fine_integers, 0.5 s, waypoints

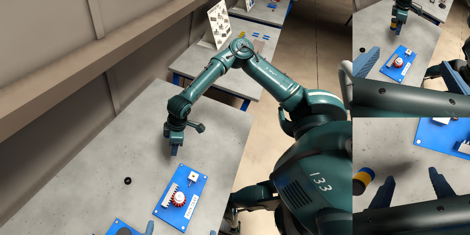R 476 -105 120, 1 3 -100, -24 97 3, 63. L 397 225 326, 3 -90 -44, -99 -8 9, 110. Base. Camera 419 303 736, 10 -67 -74, -97 -23 7
47624,-10481,12018,-3850,31059,424,6250,39663,22459,32614,16326,-14195,9163,11000,0,0,0

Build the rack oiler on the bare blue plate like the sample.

51243,-20051,11896,-14654,27589,210,6250,39658,22440,32597,16329,-14201,9162,11000,-53,-4,-5
